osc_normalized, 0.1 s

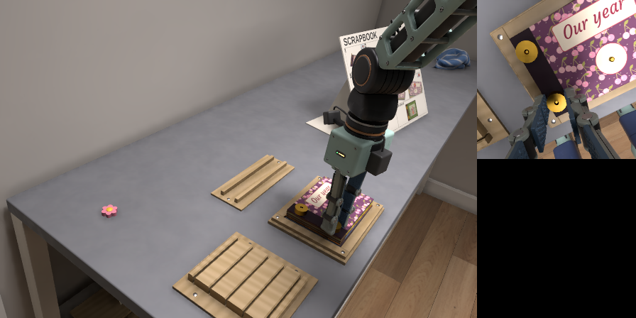R 375 4 57, 0 1 -100, -24 -97 -1, 23. Camera 223 599 519, 45 -72 -53, -80 -59 11

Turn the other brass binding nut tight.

[0.005, 0.002, -0.001, -0.010, 0.008, -0.012, 0.51]
